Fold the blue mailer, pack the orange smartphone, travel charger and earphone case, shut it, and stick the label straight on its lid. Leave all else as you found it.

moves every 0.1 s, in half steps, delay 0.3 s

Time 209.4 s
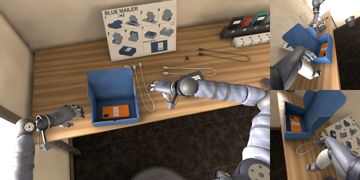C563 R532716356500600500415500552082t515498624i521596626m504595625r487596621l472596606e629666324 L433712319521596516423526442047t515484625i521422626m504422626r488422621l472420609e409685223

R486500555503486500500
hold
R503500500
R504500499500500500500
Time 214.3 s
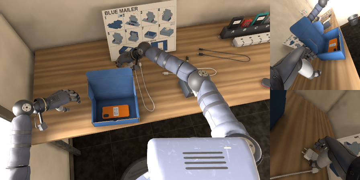C563 R487737405500600500403500526041t515518624i521575626m504575625r488575621l472576609e570678350 L426712337521596516423526442047t515484625i521422626m504422626r488422621l472420609e402685241

Rt502525492i499489496m500496497
Rt504539484i499480493m500491496r500495499
Rt504542482i499477492m500489496r501494498
Rt504542482i499475492m500487496l500499500
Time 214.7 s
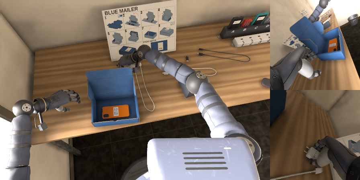C563 R487740405500600500403500525034t515521625i521570625m504570625r487568622l472568609e569679349 L426712337521596516423526442047t515484625i521422626m504422626r488422621l472420609e402685241

Rt503541482i500474492
R500486500
R500462500
R503438497
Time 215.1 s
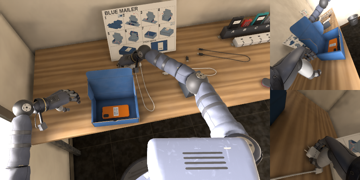C563 R487741405500600500403500525031t517523624i520570625m504569625r488568621l472566609e569679349 L426712337521596516423526442047t515484625i521422626m504422626r488422621l472420609e402685241

R510426493500502500500
R524432488500504500500
R541448477500508500500e571474510
R557466464500510500500e586478506
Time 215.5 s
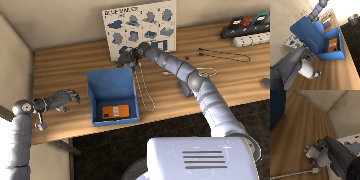C563 R488731405500600500403500526032t517523624i522570626m504569625r488568621l472566609e574674351 L426712337521596516423526442047t515484625i521422626m504422626r488422621l472420609e402685241

R567478457500510500500
R573484455497512500500
R573486455497512500500
R573486455500512500500
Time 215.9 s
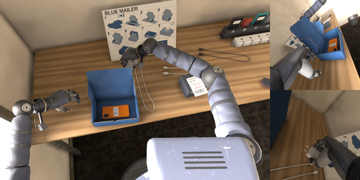C563 R498721399500600501405499532031t517523624i522570626m504569625r488568621l472566609e592669352 L426712337521596516423526442047t515484625i521422626m504422626r488422621l472420609e402685241

R573486455500512500500
R573484455497512500500t501541482
R573484455497512500500e578480466
R556488466499510499500
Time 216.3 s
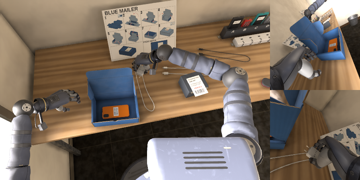C563 R514718389499600501409499540031t517523624i522570626m504569625r488568621l472566609e612668347 L426712337521596516423526442047t515484625i521422626m504422626r488422621l472420609e402685241

R527494485
hold
hold
hold
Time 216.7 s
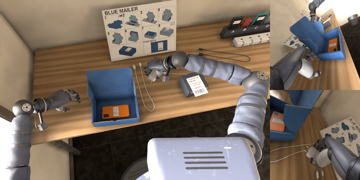C563 R527715380500600501412499548032t516523624i522570626m504569625r488568622l472566609e624665341 L426711337521596516423526442047t515484625i521422626m504422626r488422621l472420609e402685241

Rt502540483i498475491m501488496
hold
hold
R499498499
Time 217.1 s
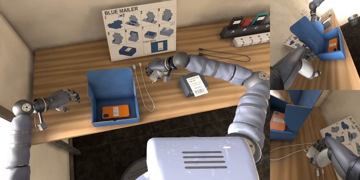C563 R527715380500600500412500548032t516523624i522570626m504569625r488568622l472566609e624665342 L426712337521596516423526442047t515484625i521422626m504422626r488422621l472420609e402685241

hold
Rt502541482
hold
B499500500
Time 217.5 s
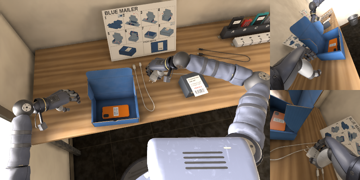C563 R527715380500600500412500548032t516523624i521570626m504569625r488568621l472566609e624665342 L426712337521596516423526442047t515484625i521422626m504422626r488422621l472420609e402685241

B491500500
R501500499 B476500500
B461500500
B453500500
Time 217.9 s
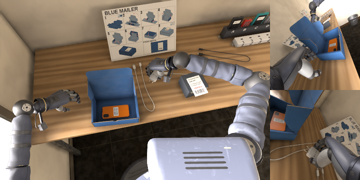C563 R527715380500600500412500548032t516523624i521570626m504569625r488568622l472566609e624665340 L426712337521596516423526442047t515484625i521422626m504422626r488422621l472420609e402685240

B453500500
B461500500
B475500500
B490500500
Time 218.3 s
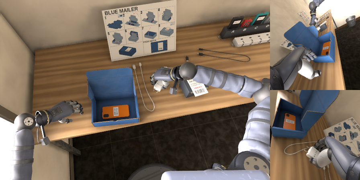C563 R535714360500600501412500547032t516523624i521570626m504569625r488568622l472566609e631665323 L434711317521596516423527442047t515484625i521422626m504422626r488422621l472420609e409685223

hold
R499502504
hold
hold
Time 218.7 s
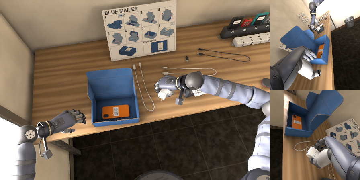C563 R537715355500600500412500548032t516523624i521570626m504569625r488568622l472566609e634665317 L436712312521596516423526442047t515484625i521422626m504422626r488422621l472420609e412685216

R489502457500518500500
R476506420500538500500
R459506414500544500500t501541482
R445502428500544500500
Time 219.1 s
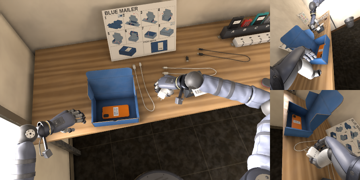C563 R536715352500600500415500552032t516523624i521570626m504569625r488568622l472566609e634665317 L436712312521596516423526442047t515484625i521422626m504422626r488422621l472420609e412685217

R427502445500546500500
R413502459500546500500
R407502464500544500500e364524532
R406500466500540500500e358518520
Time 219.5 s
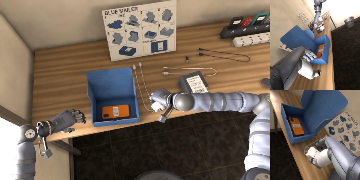C563 R524716336500600500437500578032t515523624i521570626m504569625r488568622l472566609e621671322 L436712312521596516423526442047t515484625i521422626m504422626r488422621l472420609e412685217

R403500471500534500500e363516508
R403502477500528500500e371512496
R403500486500522500500e380504488
R404498493500518500500e390500481
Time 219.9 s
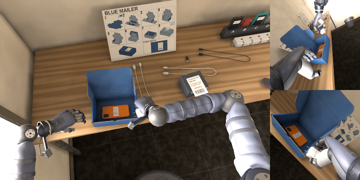C563 R504716329500600500463500593032t515523624i521570626m504569625r488569622l472566609e591676327 L436712312521596516423526442047t515484625i521422626m504422626r488422621l472420609e412685217

R408498503500514500500e403494477
R415500513500510500500e417492475
R423504527501506501500e433490476
R431506538e444486479
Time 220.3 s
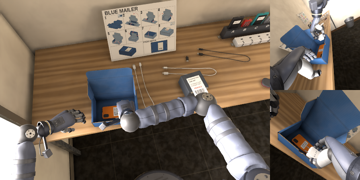C563 R482717328501600500477501597032t515523624i521570626m504569625r488569622l472566609e567676323 L436712312521596516423526442047t515484625i521422626m504422626r488422621l472420609e412685217

R444514543e456476487
R454522539501500501500e462478487
R471544528e475504485
R487562513e489524486
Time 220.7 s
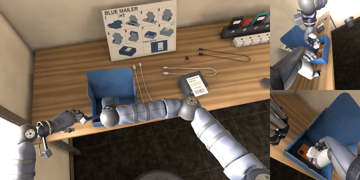C563 R467718335501600500480500598032t515523624i521570626m504570625r488569622l472566609e553672318 L436712312521596516423526442047t515484625i521422626m504422626r488422621l472420609e412685217

R497568506
R500560503
R503546500
R503532500
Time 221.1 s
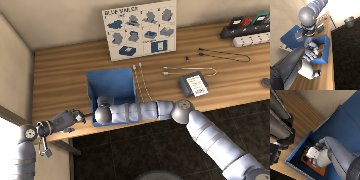C563 R463730339500600500480500598032t515523624i521570626m504570625r488569622l472566609e549675315 L436712312521596516423526442047t515484625i521422626m504422626r488422621l472420609e412685217

R501516501
hold
hold
hold
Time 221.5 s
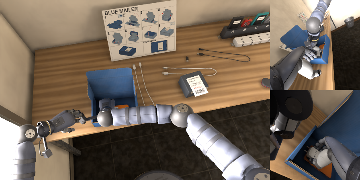C563 R463737339500600500480500598032t515523624i521570625m504569625r488569622l472566609e549679313 L436712312521596516423526442047t515484625i521422626m504422626r488422621l472420609e412685217

Rt500522494i500487497m500493498r500496499 L492500500
Rt501500500i500499500m500499500r500499500 L482500498
R500502500t500499500i500502500m500502500r500502500l500502500 L477500497
R501500499t500498500i500503500m500503500r500503500l500503500 L479500498
R504488499t500498500i500504500m500504500r500504500l500505500 L479500498
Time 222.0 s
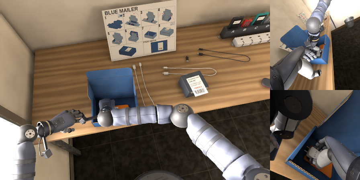C563 R463737339500600501480499598033t515522624i521570626m504569625r488569622l472566609e549679313 L435712312521596516423526442047t515484625i521422626m504422626r488422621l472420609e412685217

R507472499t500492500i500507500m500507500r500507500l500512500 L482498498
R513442499t500486500i500514500m500515500r500514500l500519500 L487498498
R520420492t500481500i500520500m500521500r500520500l500518499e519462526
R534420475t500483500i500518500m500518500r500518500l501515497e532462530
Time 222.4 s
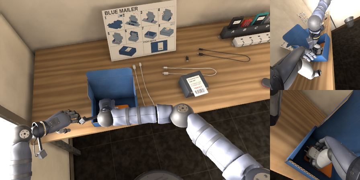C563 R463735339500600500480500598040t515519624i521574626m504574625r488572622l472570609e550678314 L430712312521596516423527442047t515484625i521422626m504422626r488422621l472420609e412684217

R552436456i500510500r500512500
R567452446t500496500l500507497
R582464446499498499500
R598478463499496499500e580498528
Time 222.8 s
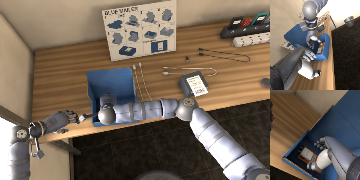C563 R469720335500600501480499598083t515498624i521597626m504596626r487594622l472593608e557671320 L429712312521596516423527442047t515484625i521422626m504422626r488422621l472420609e411684217

R611488485499494499500e600496529
R619494505i500499499e614500523
R623496520e623500515
R622496535e631492506
